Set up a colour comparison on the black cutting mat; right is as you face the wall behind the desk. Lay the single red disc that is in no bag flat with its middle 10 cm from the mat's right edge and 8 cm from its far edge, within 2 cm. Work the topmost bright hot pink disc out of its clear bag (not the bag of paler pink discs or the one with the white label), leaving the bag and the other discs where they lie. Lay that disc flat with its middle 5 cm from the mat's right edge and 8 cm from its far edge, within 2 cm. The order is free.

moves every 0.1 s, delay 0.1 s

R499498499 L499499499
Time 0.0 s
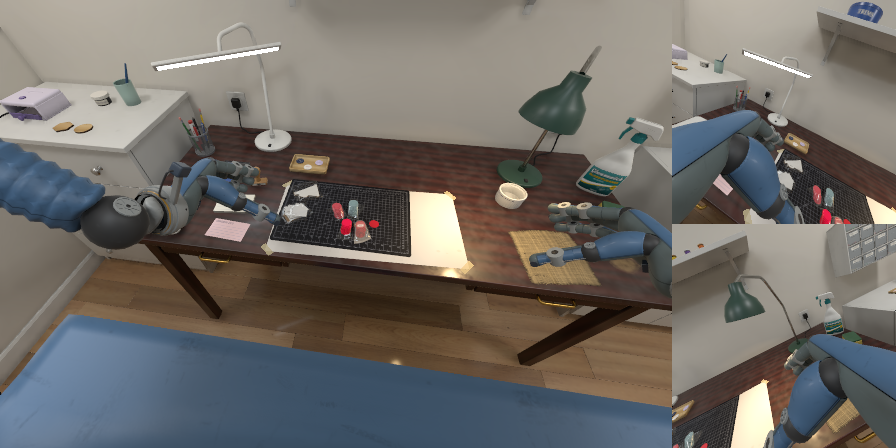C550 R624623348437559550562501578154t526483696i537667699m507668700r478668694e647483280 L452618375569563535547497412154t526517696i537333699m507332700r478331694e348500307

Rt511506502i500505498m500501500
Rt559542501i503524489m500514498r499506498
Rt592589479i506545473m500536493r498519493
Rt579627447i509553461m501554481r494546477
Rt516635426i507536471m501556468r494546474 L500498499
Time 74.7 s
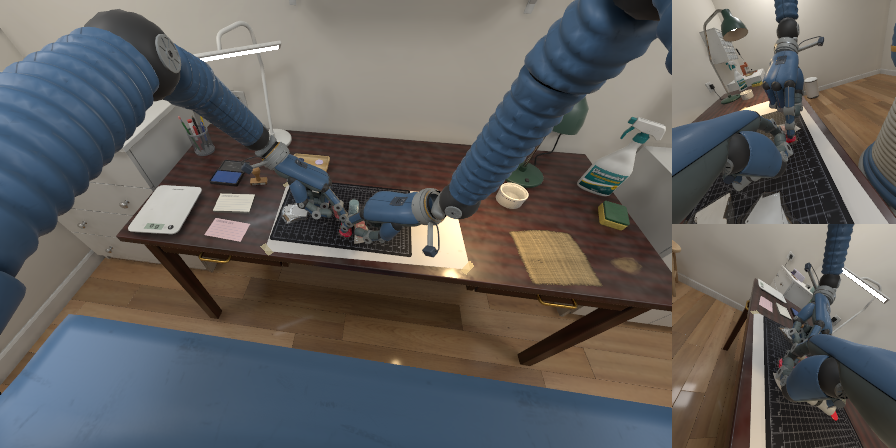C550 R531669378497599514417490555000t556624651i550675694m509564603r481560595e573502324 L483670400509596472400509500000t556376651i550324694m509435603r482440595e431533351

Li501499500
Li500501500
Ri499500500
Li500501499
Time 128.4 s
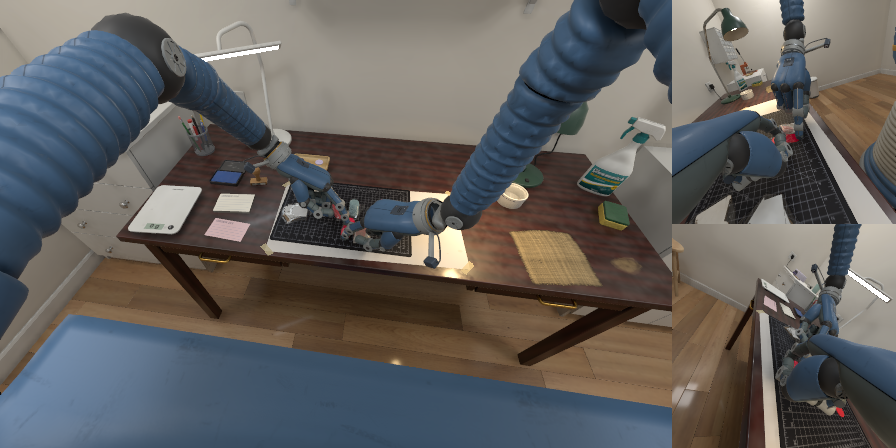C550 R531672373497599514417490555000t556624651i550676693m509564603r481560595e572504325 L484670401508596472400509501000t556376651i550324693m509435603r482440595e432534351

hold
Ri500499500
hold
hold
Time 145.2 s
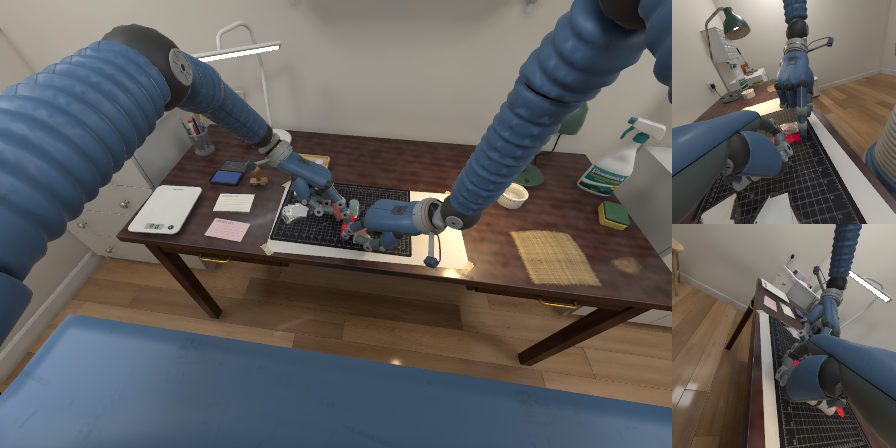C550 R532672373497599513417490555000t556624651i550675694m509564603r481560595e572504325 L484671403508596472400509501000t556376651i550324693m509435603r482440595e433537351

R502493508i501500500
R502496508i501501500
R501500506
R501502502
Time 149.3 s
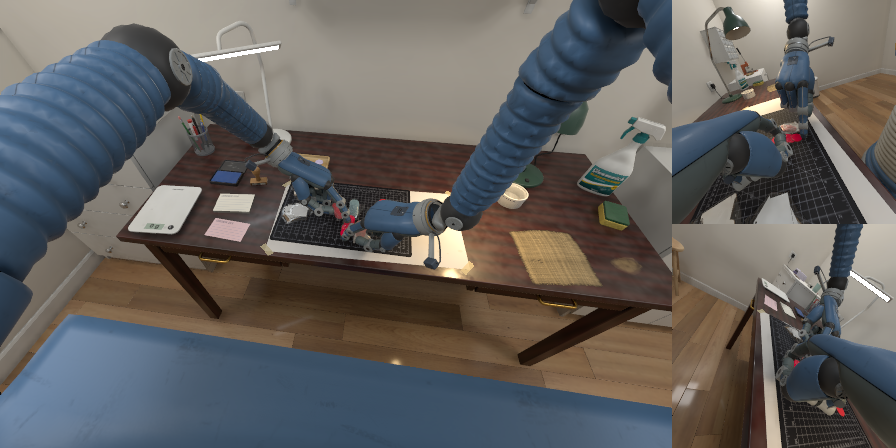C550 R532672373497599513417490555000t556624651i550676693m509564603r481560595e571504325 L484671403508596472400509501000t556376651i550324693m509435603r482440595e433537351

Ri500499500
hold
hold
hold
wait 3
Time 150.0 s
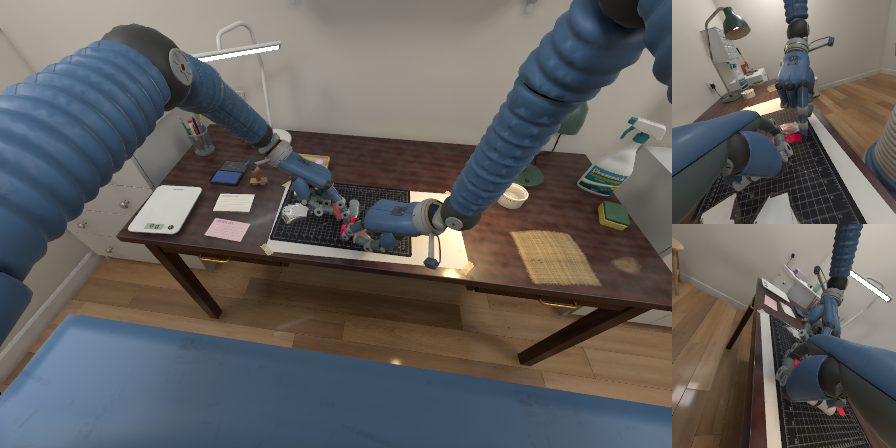C550 R532672373497599513417490555000t556624651i550676693m509564603r481560595e571504325 L484671403508596472400509501000t556376651i550324693m509435603r482440595e433537351

hold
hold
hold
hold
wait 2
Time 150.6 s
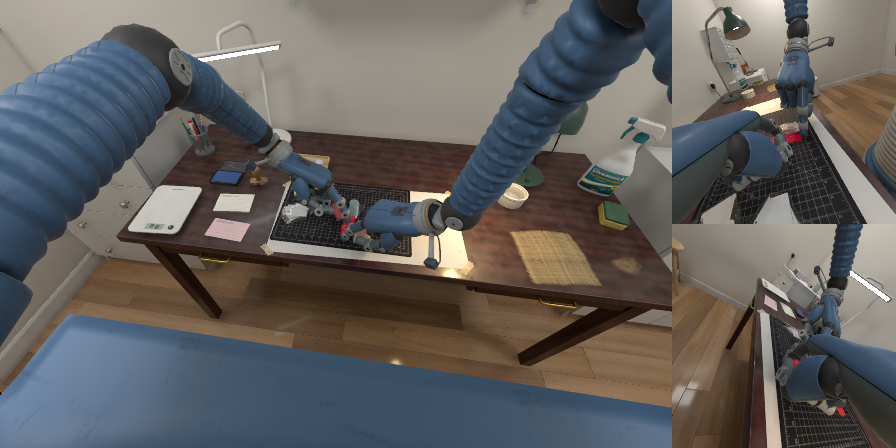C550 R532672373497599513417490555000t556624651i550676693m509564603r481560595e571504325 L484671403508596472400509501000t556376651i550324693m509435603r482440595e433537351

hold
hold
hold
hold
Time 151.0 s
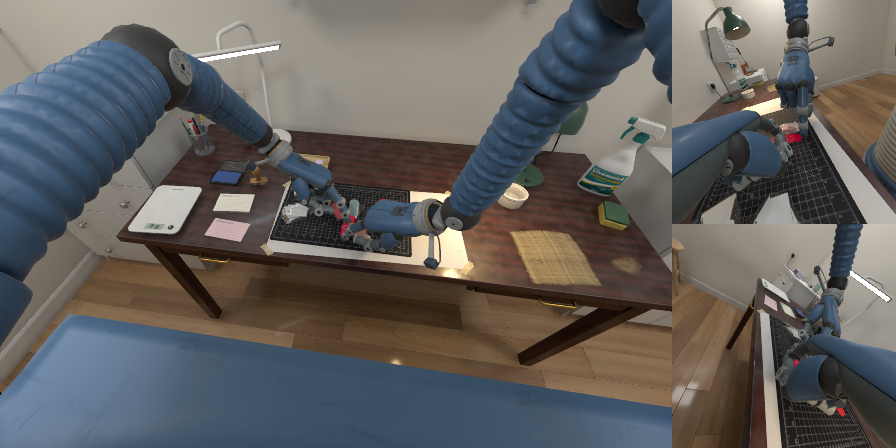C550 R532672373497599513417490555000t556624651i550676693m509564603r481560595e571504325 L484671403508596472400509501000t556376651i550324693m509435603r482440595e433537351

hold
hold
hold
hold
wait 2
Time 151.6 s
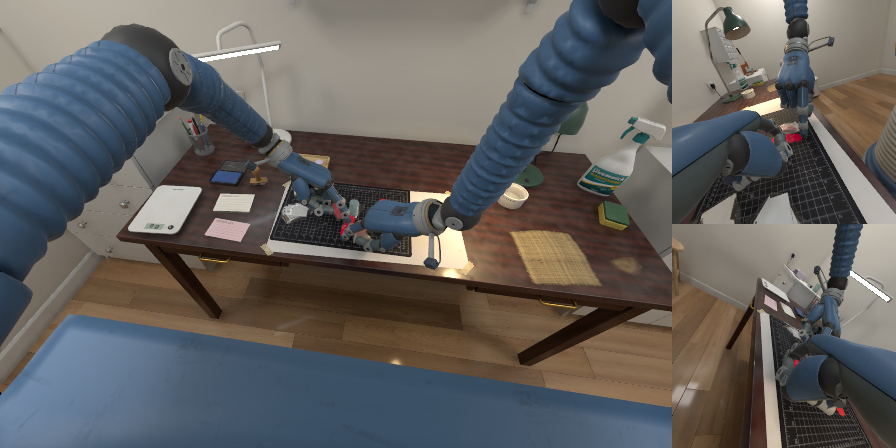C550 R532672373497599513417490555000t556624651i550676693m509564603r481560595e571504325 L484671403508596472400509501000t556376651i550324693m509435603r482440595e433537351

Ri501499500
hold
hold
Ri500499500
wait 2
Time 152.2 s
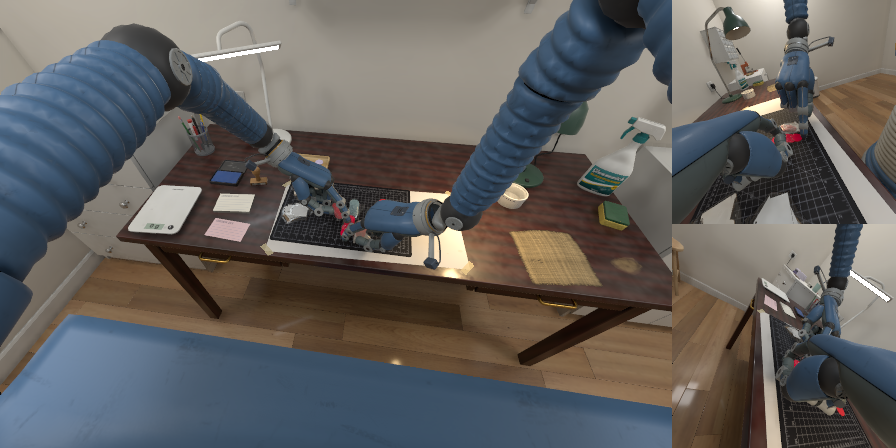C550 R532672373497599513417490555000t556624651i551675693m509564603r481560595e571504325 L484671403508596472400509501000t556376651i550324693m509435603r482440595e433537351

hold
Ri499499501
hold
Ri499500501
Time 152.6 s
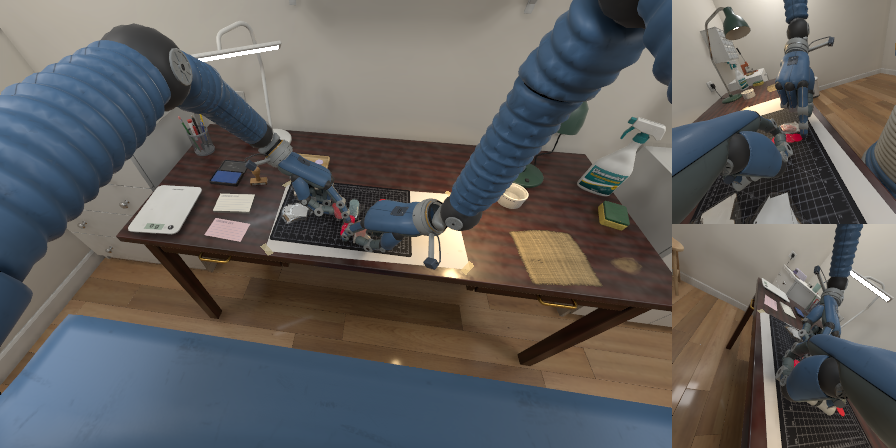C550 R532672373498599513417491555000t556624651i550675693m509564603r481560595e571504325 L484671403508596472400509501000t556376651i550324693m509435603r482440595e433537351

hold
hold
hold
hold
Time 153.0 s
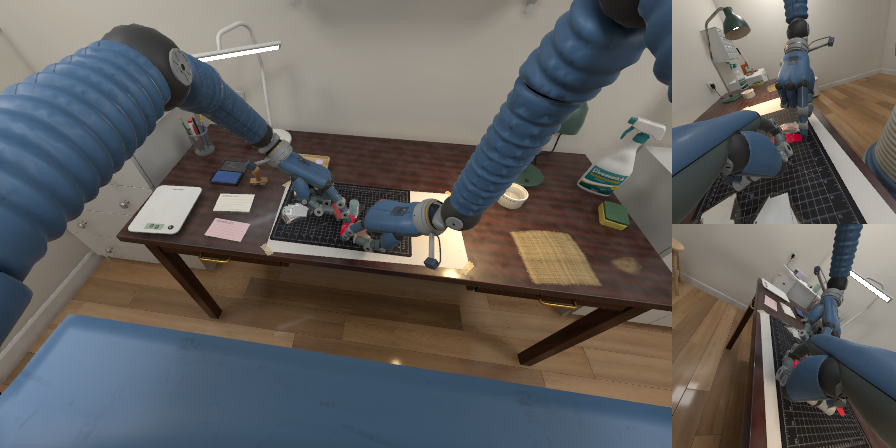C550 R532672372497599513417490555000t556624651i550675694m509564603r481560595e571504325 L484671403508596472400509501000t556376651i550324693m509435603r482440595e433537351

Ri500501499
hold
hold
hold
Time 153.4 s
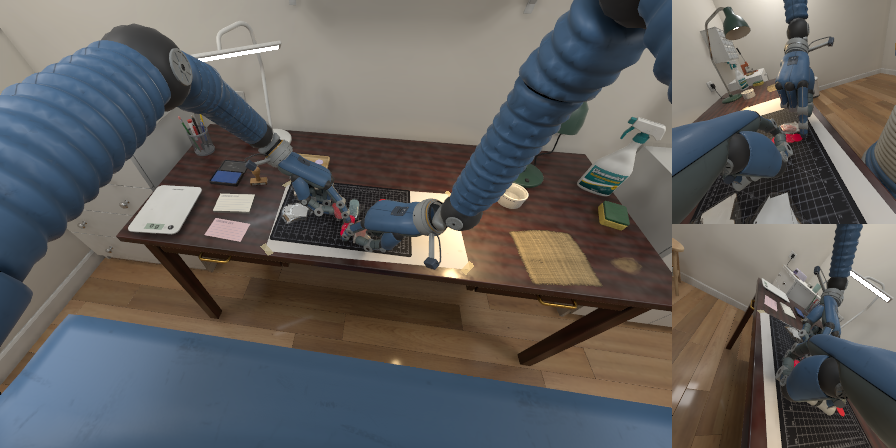C550 R532672373497599513417490555000t556624651i550676693m509564603r481560595e571504325 L484671403508596472400509501000t556376651i550324693m509435603r482440595e433537351

hold
hold
hold
hold
hold
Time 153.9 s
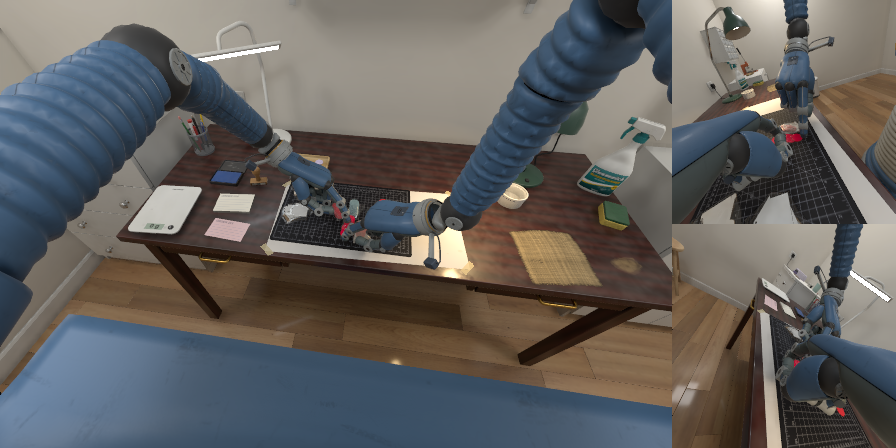C550 R532672373498599513417491555000t556624651i550676693m509564603r481560595e571504325 L484671403508596472400509501000t556376651i550324693m509435603r482440595e433537351

hold
hold
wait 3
Ri500499500
hold
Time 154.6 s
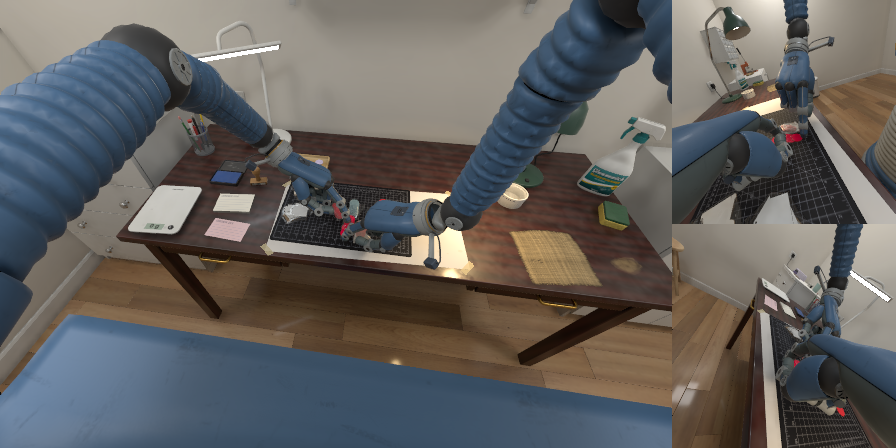C550 R532672373498599513417491555000t556624651i550676693m509564603r481560595e571504325 L484671403508596472400509501000t556376651i550324693m509435603r482440595e433537351

hold
Ri501500501
hold
hold
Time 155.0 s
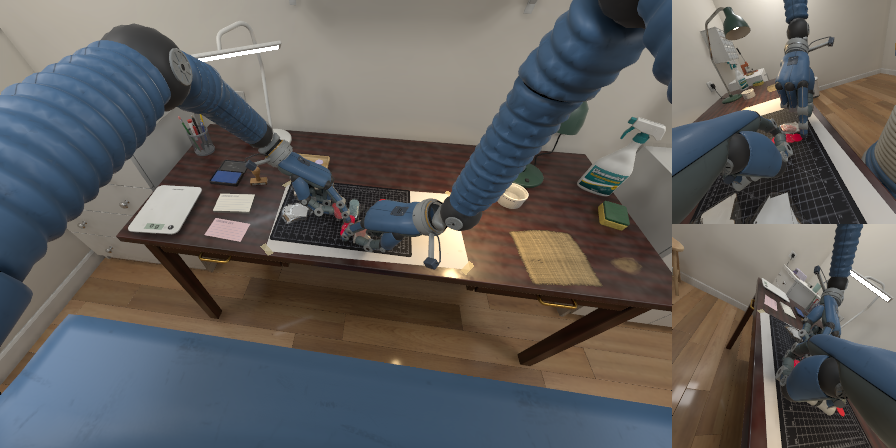C550 R532672373497599513417490555000t556624651i550676694m509564603r481560595e571504325 L484671403508596472400509501000t556376651i550324693m509435603r482440595e433537351

hold
Ri500501500
Ri500501499
Ri500501499
Ri500501499
Ri500499500
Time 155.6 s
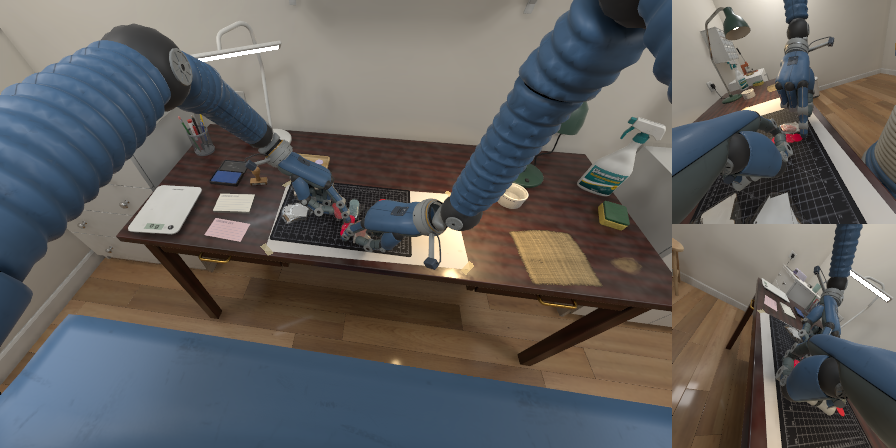C550 R532672373497599513417490555000t556624651i551677693m509564603r481560595e571504325 L484671403508596472400509501000t556376651i550324693m509435603r482440595e433537351

hold
Ri499499500
hold
hold
hold
Ri500499501
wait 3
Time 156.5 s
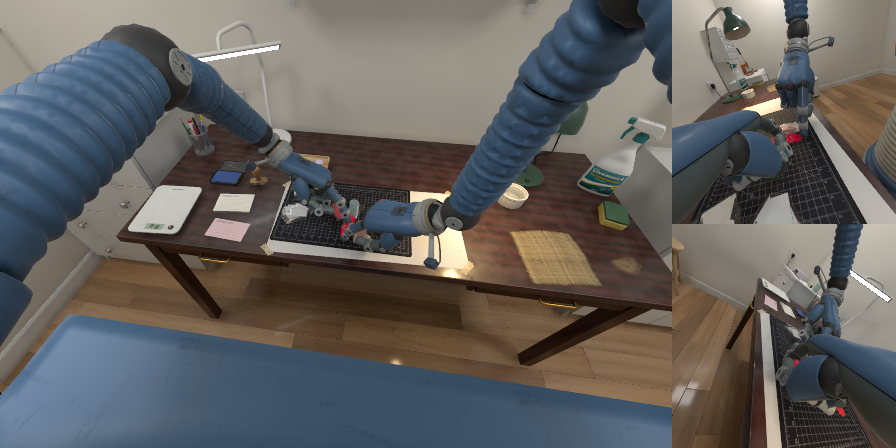C550 R532672373497599513417490555000t556624651i550676693m509564603r481560595e571504325 L484671403508596472400509501000t556376651i550324693m509435603r482440595e433537351

R500497499 L501497498
R500495500 L501496498
R500493500 L501494498
R500492502 L500494499
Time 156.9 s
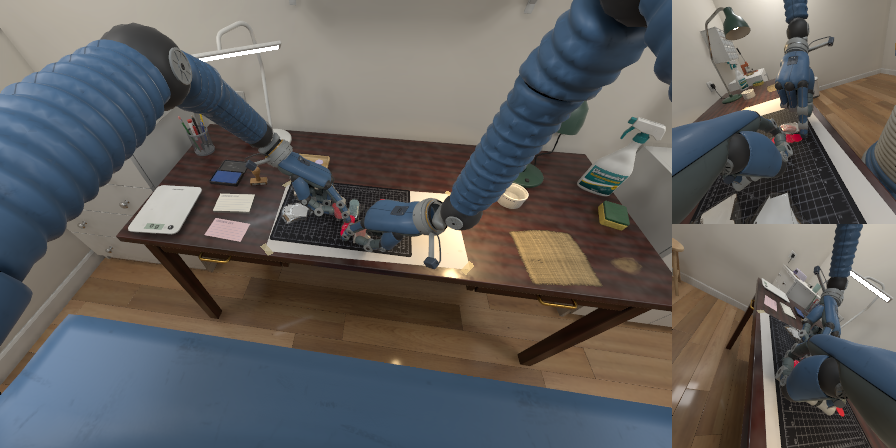C550 R532671373498599513417491555000t556624651i550675694m509564603r481560595e571503325 L484670403508596472400509501000t556376651i550324693m509435603r482440595e433537351

R502491511i500501500 L500494502
R503490521 L500496504
R504492525 L501498505
R504494523 L501500503e501520500
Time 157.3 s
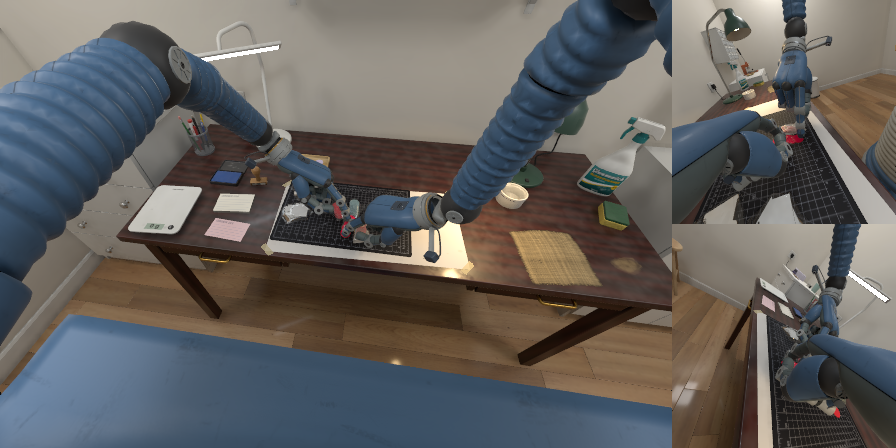C550 R532669378498599513417491555000t556624651i550676694m509564603r481560595e573502324 L484669405508596472400509501000t556376651i550324693m509435603r482440595e433537351

R503496517 L501501500e500518500
R503497514 L500501498e500517500
R501499509 L500500498e500514501
R501501505
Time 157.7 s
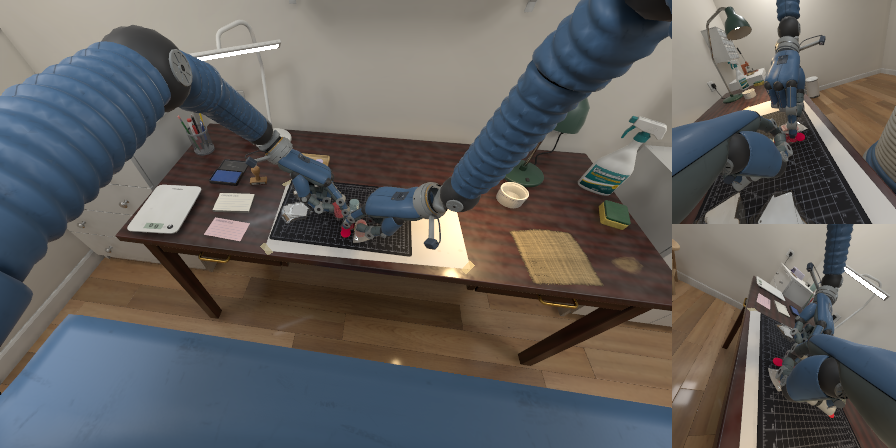C550 R533668383498599513417491555000t556624651i550676694m509564603r481560595e576503324 L484669405508596472400509501000t556376651i550324693m509435603r482440595e433538351

R500503499
R500503496
R499502493
R499501492
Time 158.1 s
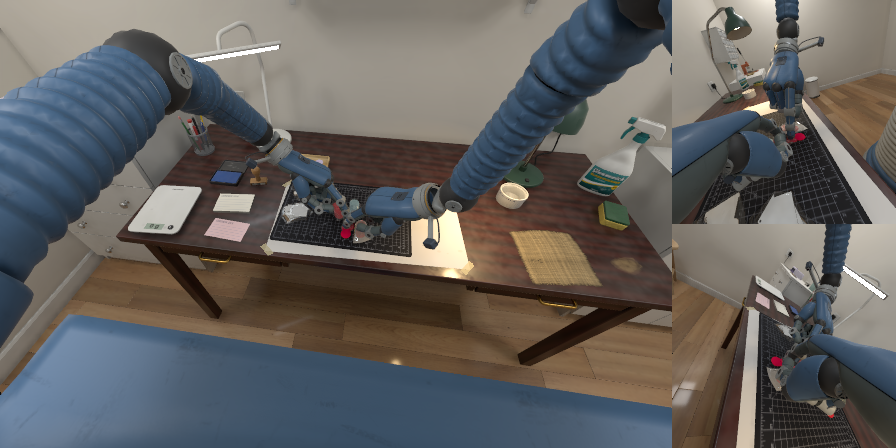C550 R533670383497599513417490555000t556624651i550676694m509564603r481560595e576504325 L484670405508596472400509501000t556376651i550324693m509435603r482440595e432539351

R499501491i500499499
R499501491
R499501491
R499501492 Li499500500
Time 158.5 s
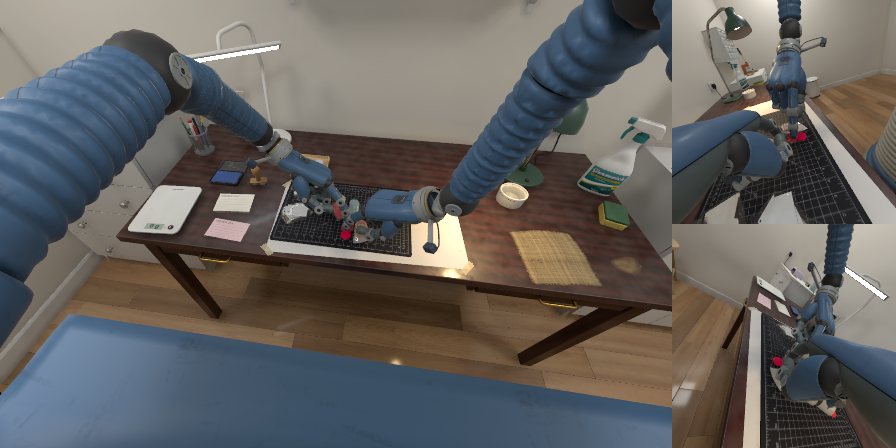C550 R532670381497599513417490555000t556624651i550675693m509564603r481560595e575504325 L484670405508596472400509501000t556376651i550324693m509435603r482440595e432539351

Ri500500501
R500500496
hold
hold
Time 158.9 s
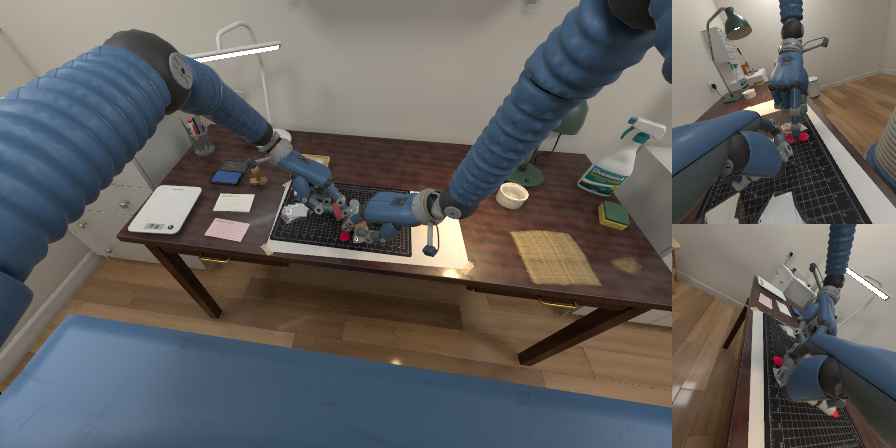C550 R532671379498599513417491555000t556624651i550676693m509564603r481560595e574504325 L484670405508596472400509501000t556376651i550324693m509435603r482440595e432539351

hold
hold
Li500501500
Ri501500500
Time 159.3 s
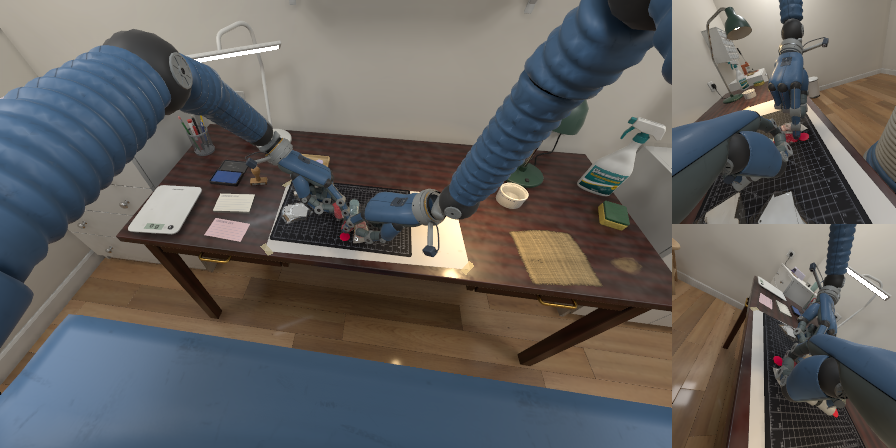C550 R532671379498599513417491555000t556624651i550676694m509564603r481560595e574504325 L484670405508596472400509501000t556376651i550325693m509435603r482440595e432539351

R500498497 L501496498
R500496496 L501492499i501500501
R500496493 L502490501
R499496491 L503490504
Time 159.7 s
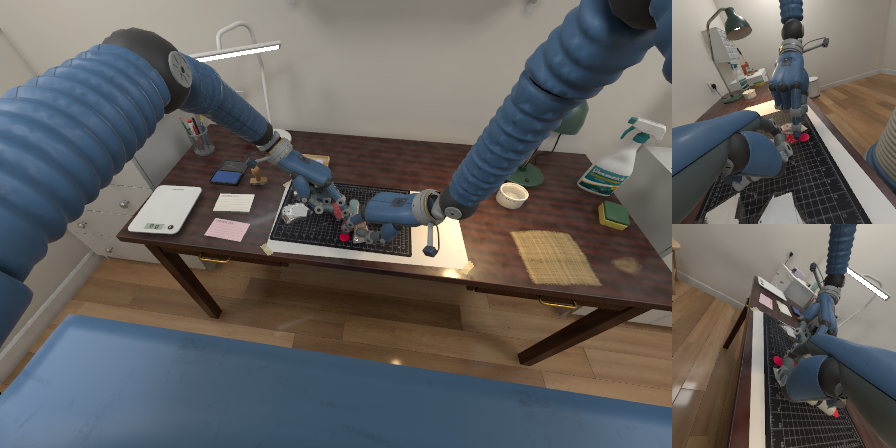C550 R532670379498599513417491555000t556624651i551676693m509564603r481560595e574504325 L485669405508596473400509501000t556376651i551324694m509435603r482440595e432538351

R498499488i499500500 L505492507i500500499
R498500487 L506494509
R498501489 L506495510
R499502493 L506497511
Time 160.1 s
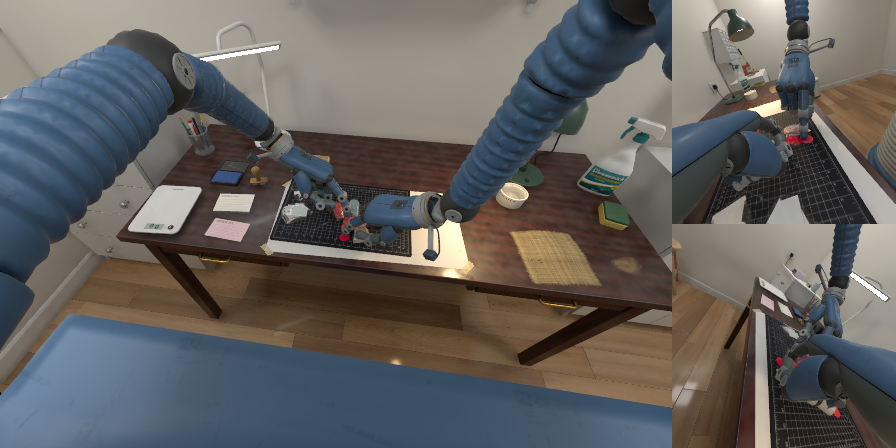C550 R532671376498599514417490555000t556624651i550676693m509564603r481560595e573503325 L486668408508596472400509501000t556376651i551325693m509435603r482440595e434540351

R499503495 L506498511
R500504497 L507499510
R500503496 L506500507
R500501493 L504499504
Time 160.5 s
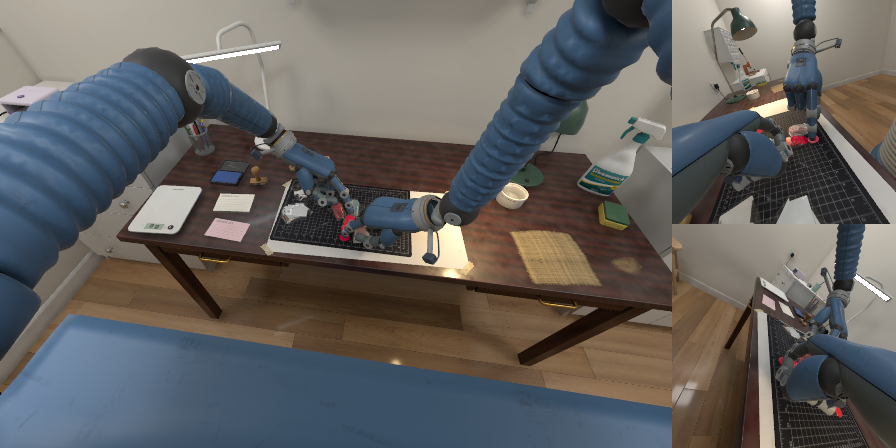C550 R531672375498599514417490555000t556624651i550676693m509564603r481560595e572504325 L488668412508596472400509501000t556376651i551324693m509435603r482440595e436545351

R499500489
R498500487i501499500
R498500487
R498500487
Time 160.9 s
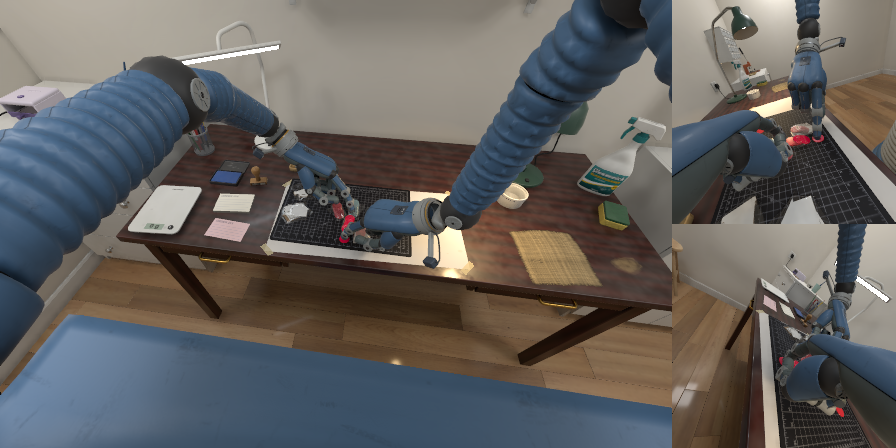C550 R531672372497599514417490555000t556624651i550676693m509564603r481560595e571504325 L488668412508596472400509501000t556376651i551324693m509435603r482440595e436546351

R498499487
R498499487
R499499489i500498501
hold
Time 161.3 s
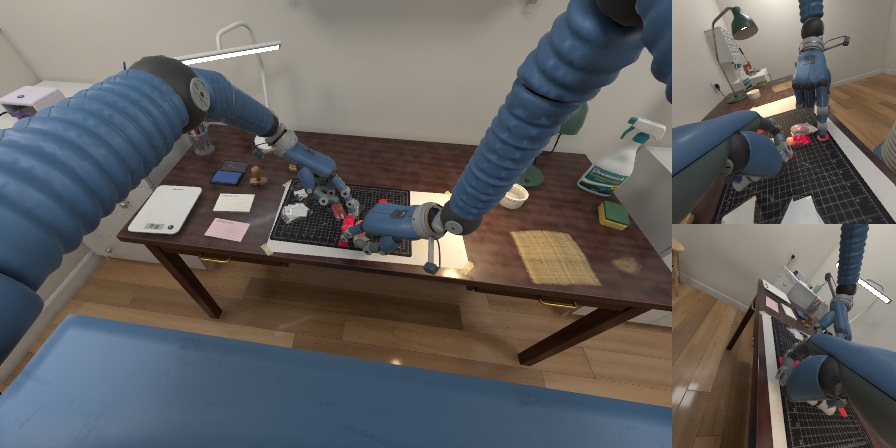C550 R530672369497599514417490555000t556624651i550676693m509564603r481560595e570503325 L488668413508596472400509501000t556376651i551324693m509435603r482440595e436546351

hold
hold
hold
R500496500 L498501499
R501493502 L496504500
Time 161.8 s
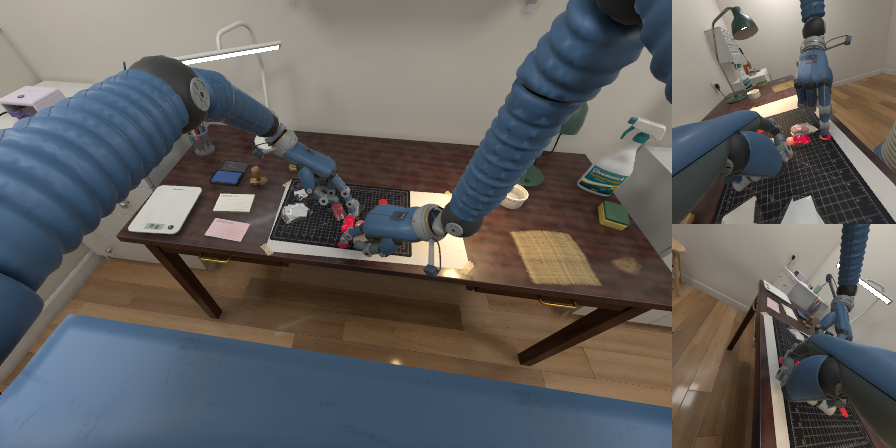C550 R530672368497599514417490555000t556624651i550676693m509564603r481560595e570503325 L488668413508596472400509501000t556376651i551324693m509435603r482440595e436547351

R503493510 L495507501
R506495519 L496509500
R506497521 L497507499
R505500517i500501500 L499504498
